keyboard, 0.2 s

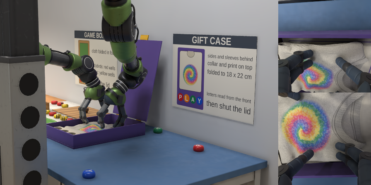R -114 402 1704, -19 98 3, 82 14 56, 45, tips 0 -31 145, 12 30 147, -12 31 146. L -192 404 1801, -8 98 -17, 84 16 51, 46, tips 0 32 145, 12 -32 146, -12 -32 146. Base. Camera 454, 0 16 99, 100 0 0

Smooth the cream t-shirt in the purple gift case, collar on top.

R> a1 f1 s1 z5 L> a1 f2 s1 z4 thumb 0 2 0 index 0 -2 0 middle 0 -1 1
